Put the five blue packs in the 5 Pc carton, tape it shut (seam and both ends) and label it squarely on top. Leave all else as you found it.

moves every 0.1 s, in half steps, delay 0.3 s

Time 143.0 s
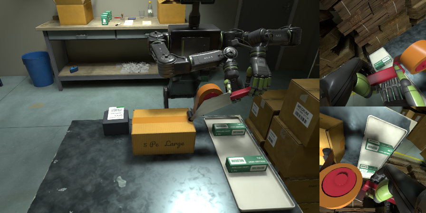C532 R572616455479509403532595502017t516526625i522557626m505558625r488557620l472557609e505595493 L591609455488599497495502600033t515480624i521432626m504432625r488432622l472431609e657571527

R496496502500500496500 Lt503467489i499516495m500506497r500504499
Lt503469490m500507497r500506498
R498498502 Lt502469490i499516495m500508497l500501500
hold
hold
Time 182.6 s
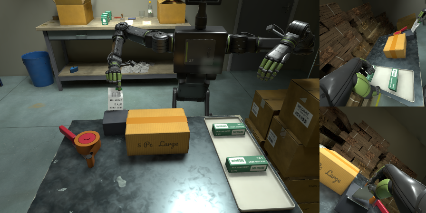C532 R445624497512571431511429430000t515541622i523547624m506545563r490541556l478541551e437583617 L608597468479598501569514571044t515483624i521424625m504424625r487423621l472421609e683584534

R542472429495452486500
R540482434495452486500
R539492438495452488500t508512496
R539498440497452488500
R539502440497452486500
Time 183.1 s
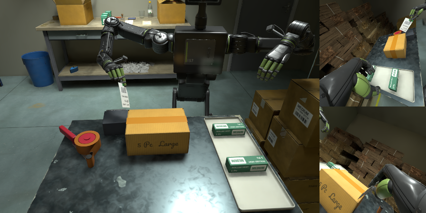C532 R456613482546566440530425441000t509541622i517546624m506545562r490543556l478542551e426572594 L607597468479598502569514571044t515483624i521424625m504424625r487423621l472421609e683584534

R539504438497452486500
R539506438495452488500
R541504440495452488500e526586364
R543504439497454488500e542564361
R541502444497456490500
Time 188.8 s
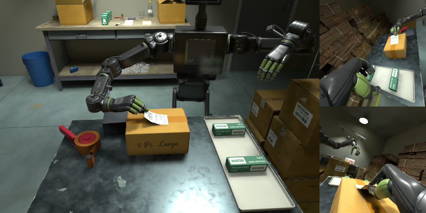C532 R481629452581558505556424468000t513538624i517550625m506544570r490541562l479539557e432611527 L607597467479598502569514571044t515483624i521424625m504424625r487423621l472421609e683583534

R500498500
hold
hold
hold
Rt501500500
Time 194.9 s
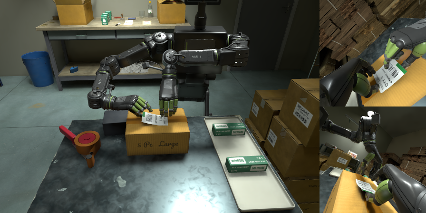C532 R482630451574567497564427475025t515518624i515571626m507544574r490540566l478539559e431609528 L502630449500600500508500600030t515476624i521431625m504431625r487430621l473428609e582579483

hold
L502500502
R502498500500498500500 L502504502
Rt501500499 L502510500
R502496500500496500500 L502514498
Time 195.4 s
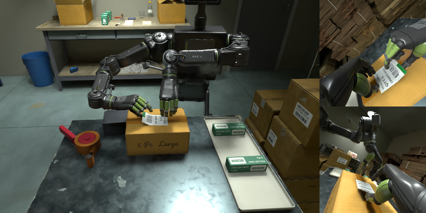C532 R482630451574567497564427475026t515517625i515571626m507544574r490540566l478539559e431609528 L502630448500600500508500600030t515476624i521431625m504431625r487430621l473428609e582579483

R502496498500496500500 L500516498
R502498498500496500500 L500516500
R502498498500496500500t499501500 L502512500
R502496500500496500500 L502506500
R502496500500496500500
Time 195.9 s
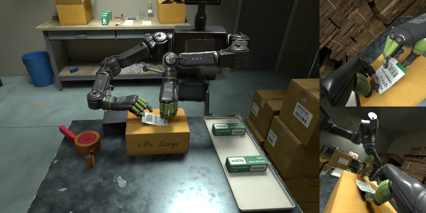C532 R482630450575566500565427477025t516517624i515571626m507544574r490540566l478539559e433609526 L502633448500600500508500600030t515476624i521431625m504431625r487430621l473428609e581581483

Rt498500500
hold
Rt499502500
Rt500504500
hold
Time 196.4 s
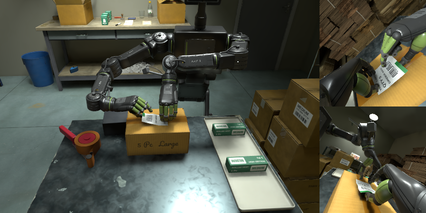C532 R481630450575566502565427479024t515518624i515571626m507544574r490540566l478539559e434609523 L501635447500600500508500600030t515476624i521431625m504431625r487430621l473428609e581583483

hold
hold
hold
R502498500
R502498496
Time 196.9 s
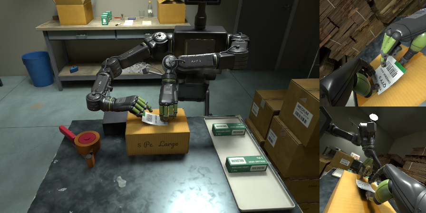C532 R481630450575566502565427479021t515522624i515571626m507544574r490540566l478539559e434609523 L501635448500600500508500600030t515476624i521431625m504431625r487430621l473428609e581583483

R502496494
R502496496
hold
hold
hold
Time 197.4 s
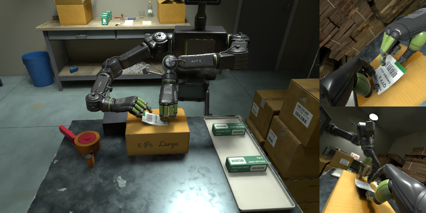C532 R481630448575566502565427479021t515522624i515571626m507544574r490540566l478539559e435609522 L501635447500600500508500600030t515476624i521431625m504431625r487430621l473428609e581583483

Rt500504500i500493499
R502498502
Ri500493499
R502498502t500504500i500497500
hold
Rt500504500
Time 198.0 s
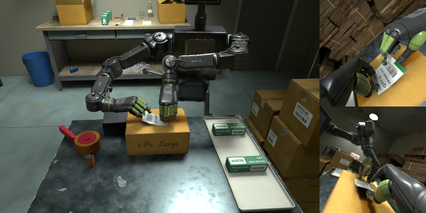C532 R481630448575566502565427479015t515525624i515566625m507544574r490540566l478539559e435609522 L501635447500600500508500600030t515476624i521431625m504431625r487430621l473428609e581583483

Rt500501500i500498500
Rt500502500i500497500m500500498r500501498l501500499
R502498504i500498500m499500500r500501500l501500500
R500500504t500503499i500498499m500500499r500500499l500500499
Rt500501500i500501500m500500501r500500501l500500501
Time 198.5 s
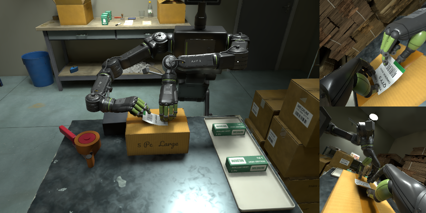C532 R481630448575566502565427479010t515529624i515563625m507544574r490540566l478539559e435609522 L501635447500600500508500600030t515476624i521431625m504431625r487430621l473428609e581583483

R500500502i500502500m500500501
R500500502
R500500504
R502500504
hold
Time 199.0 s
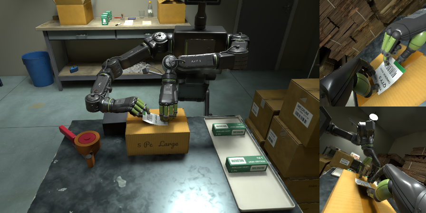C532 R481631448575566502565427479008t515531624i515563625m506544574r490540566l479539560e435610522 L501635447500600500508500600030t515476624i521431625m504431625r487430621l473428609e581583483

R502498502
Rt500504500i500496500
hold
Rt500504500i500496500
Rt500504500i501496500
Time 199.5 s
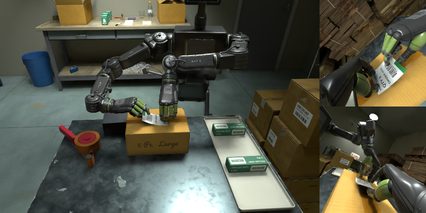C532 R480631448575566502565427479007t515531624i516563625m506544574r490540566l479539560e435610522 L501635447500600500508500600030t515476624i521431625m504431625r487430621l473428609e581583483

Rt500504500i501496500
Rt500504500i501496500
Rt500504500i500496500
Rt500504500i500496500
Rt500504500i500496500
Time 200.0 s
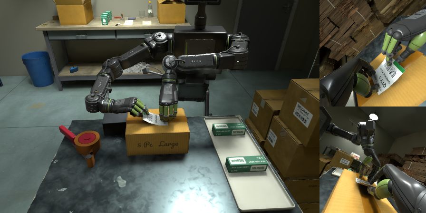C532 R480631448575566502565427479000t515537624i516557625m506544574r490540566l479539560e435610522 L501635447500600500508500600030t515476624i521431625m504431625r487430621l473428609e581583483

Rt500501499i500498499
Rt500502499i500497499m500500498r500500499l500500499
Rt500504499i501495499r500500498l500500498
Rm500500497r500500497l500500497
hold
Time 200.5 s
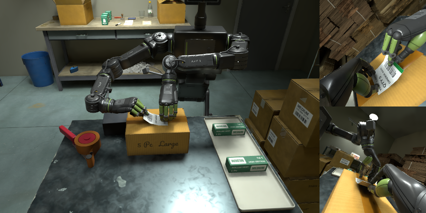C532 R480631448575566502565427479000t515539624i516553625m506544574r490540566l479539560e435610522 L501635447500600500508500600030t515476624i521431625m504431625r487430621l473428609e581583483

hold
Ri500497499m500500499
hold
R502498502
R502498502500498500500t500505498
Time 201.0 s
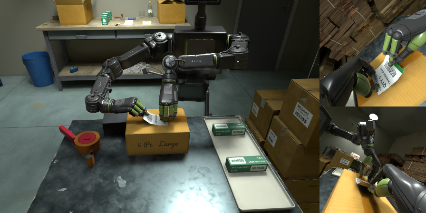C532 R480631448575566502565427479000t515540625i517552626m506544571r490540563l478539557e435610522 L501635447500600500508500600030t515476624i521431625m504431625r487430621l473428609e581583483

R502498500500496500500
R502496500498496500500
R502496498498496500500
R502496498500494502500
R502498498
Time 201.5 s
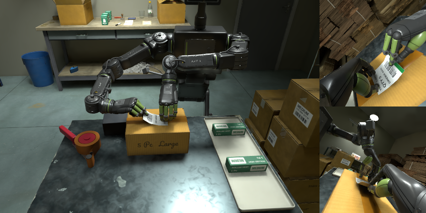C532 R480631448575566503565427480000t515539625i517551626m506544570r490540563l478539557e436610521 L501635448500600500508500600030t515476624i521431625m504431625r487430621l473428609e581583483

R504498498500498500500
R502496498500498500500
hold
hold
R502498500
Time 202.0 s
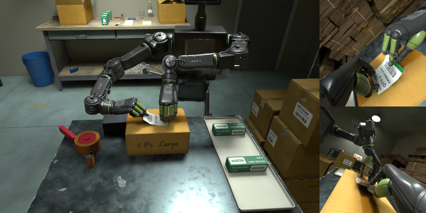C532 R480632448574566506566427483000t516539625i517551626m506544570r490540563l478539557e438610518 L501635448500600500508500600030t515476624i521431625m504431625r487430621l473428609e581583483

hold
Rt499503500i500499500 L502502502
R502496500t501500500i500501500 L504506500
Rt500498500i500502501 L504510498e500520500
R504494500t500495499i500504500 L504514498e500528500
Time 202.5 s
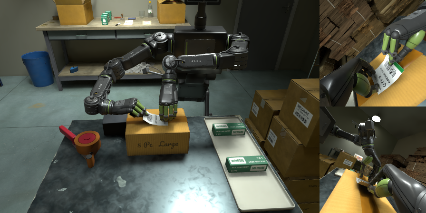C532 R480631448574567507567427483000t516539625i517551625m506544570r490540563l478539557e439610517 L501635448500600500508500600030t515476624i521431625m504431625r487430621l473428609e581583483

Rt498489499i498512500m500500501r500500501l500500501e502496498 L502516500e496526500
R504494502t498479499i498521501m500500502r500500502l500500502 L502514502
R504496502t498478499i499516500 L502516504t500495499i500501500m500501500
R502500502t499482498m500500502r500500502 L504518504t500492499i500502500m500501500
R500496500t500488499i500502499l501500501 L504520502t501491499
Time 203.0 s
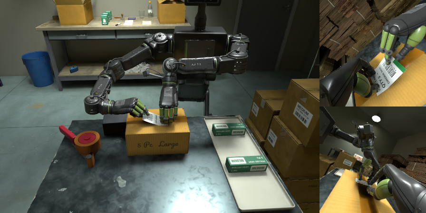C532 R481630447574567506567427483009t516529624i515562626m506544571r490540564l478539558e439609517 L501638447500600499508501600029t515476624i521432625m504432625r487430621l473428609e581587482

Rm500500502
R498494502t500501501
Rt500505501 Lt500497499
R504496500t501508501 Lt500499500i500501500m500499500
R502496498t501508501 Lt500501501i500500501
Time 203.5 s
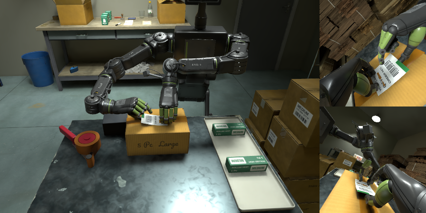C532 R481630447574567506566427483031t514512623i515571626m506544574r490540566l479539559e439609517 L501638447499600499508501600024t515472624i521433625m504433624r487430621l473428609e581588483

R492496498 Lt500502501i500499501m500498501
R476498499 Lt500503501i500498501
R464492500 L502520506504500498500
R456482499
R458474498 Lt500504501m500498501
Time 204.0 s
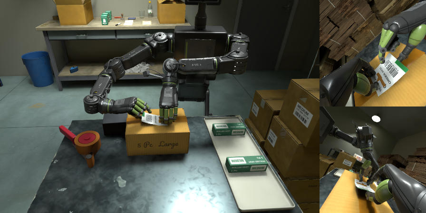C532 R480630447574567506567427483022t515521625i515572626m506544574r490540566l479539559e439609517 L501638446499600499508501600022t515471623i521434625m504432624r487430621l473428609e581588482

R468472498
R482478499
R494490500
hold
R502498502
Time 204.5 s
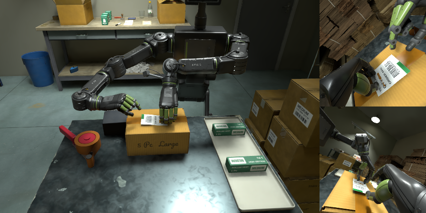C532 R469625446574567506566427483021t515522625i515572626m506544574r490540566l479539559e441605513 L501638446499600499508501600022t515471623i521434624m504433624r487430621l473428609e581588483

hold
hold
R516500501496496506500 L504510506
R532504502491492515500 L504500506
R554504505485486523500 L504482506
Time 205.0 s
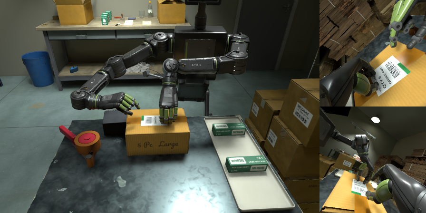C532 R469624446574567506567427483021t515522625i515572626m506544574r490540566l479539559e441605512 L501638446499600499508501600022t515471623i521434624m504433624r487430621l473428609e581588483

R571506508482484529500 L508460508
R571512510482484529500 L525446511t500501500i500499500
R559518509485488523500 L545442515
R540524504491494513500 L565442518t500501500e561464488
R522526503 L577444522500500500500
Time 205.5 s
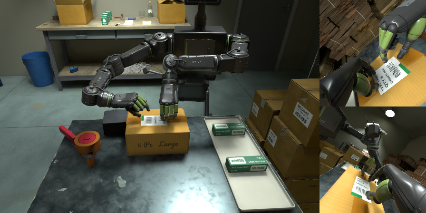C532 R480627447560580505580440498021t515522625i515572626m506544574r490540566l479539559e439603514 L502633447500600500508500600028t515474624i521432625m504431625r487430621l473428609e582586482

R510522503 L585450523
R504512504 L589454523
L593462523500500500500
R504508502 L595468523e586482505
R504508502t500495501 L595472523500500498500
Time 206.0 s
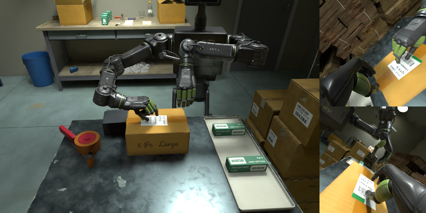C532 R487633447553585503585447505018t515525624i515572626m506544574r490540566l479539559e439604515 L521619452500600500508500600029t515475624i521431625m504431625r487430621l473428609e599577479

Rt499494501 L589472521
L571480516
Rt499493501 L549486511
Rt499492501 L524492505
Rt499491501
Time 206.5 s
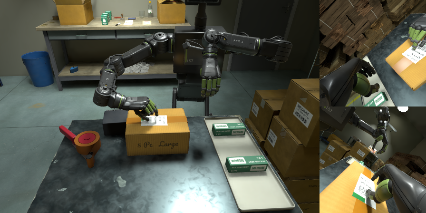C532 R487633447553585503585447505017t515526624i515572626m506544574r490540566l479539559e439604514 L546611458500600500507500600029t515475624i521431625m504431625r487430621l473428609e623574481

hold
Rt499490501
Rt499489501
hold
Rt499488502
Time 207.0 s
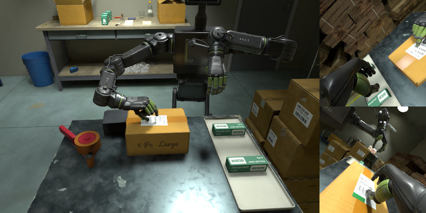C532 R487633447553585503585447505018t516525624i515572626m506544574r490540566l479539559e439604514 L550610459500600500508500600029t515475624i521431625m504431625r487430621l473428609e629574483

Rt498488502
hold
Rt498487501
Rt498487501
Rt498486501 L502500500
R502506502
R502502502t498486501
R508494504t498486501 L502498502
R520486503
R534490504
R548500505t498495500
